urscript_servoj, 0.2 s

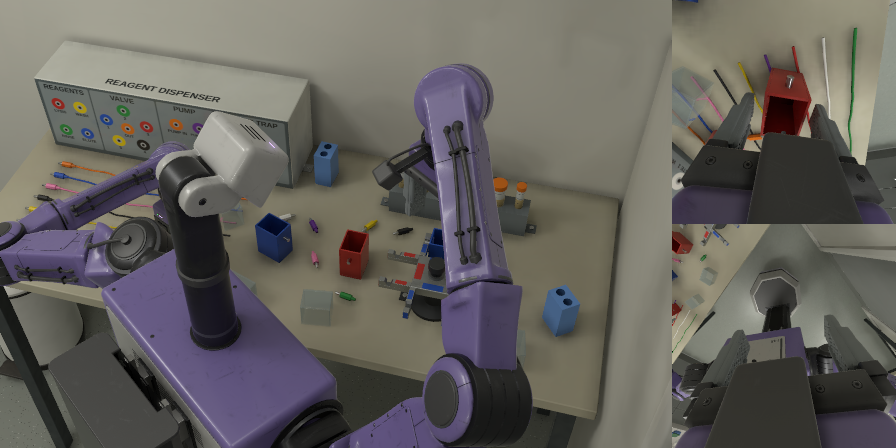R joints 165 30 66 87 31 -148 115, 333 -131 560, 0 0 -100, 0 -100 0, 94. L joints 114 132 60 131 -74 -112 -41, 250 491 70, 0 1 -100, -99 -16 0, 70. Torso joints 750. Base. Camera -264 -684 1414, 42 55 -72, 78 -63 -2
servoj([2.8736, 0.5298, 1.1534, 1.5155, 0.5487, -2.5764, 2.0101]) # right
rq_move(0) # right
servoj([1.9847, 2.3074, 1.0425, 2.2855, -1.2852, -1.9502, -0.7229]) # left
rq_move(64) # left
set_torso([0.750])
set_base([0.000, 0.000, 0.0000])

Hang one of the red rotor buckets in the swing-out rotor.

rq_move(144) # left
set_base([0.000, 0.000, 0.0006])
